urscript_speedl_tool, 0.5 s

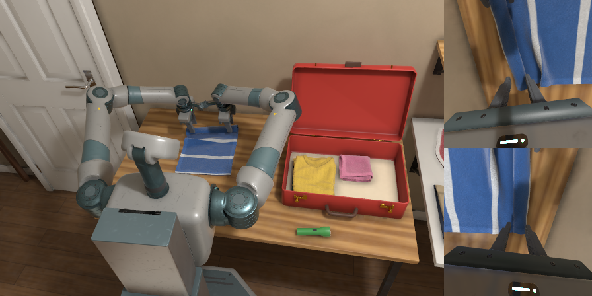R -101 1237 1340, 5 96 26, 17 -26 95, 40. L -284 1239 1359, 4 97 26, -17 26 -95, 40. Base. Camera 2050, -8 72 69, 99 11 0

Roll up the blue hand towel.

speedl(in_tool([0.003, 0.047, 0.016, 0.51, 0.00, 0.00]), a=5) # right
rq_move(191) # right
speedl(in_tool([-0.002, -0.027, 0.012, -0.51, 0.00, 0.00]), a=5) # left
rq_move(191) # left
set_base([0.000, 0.000, 0.000])
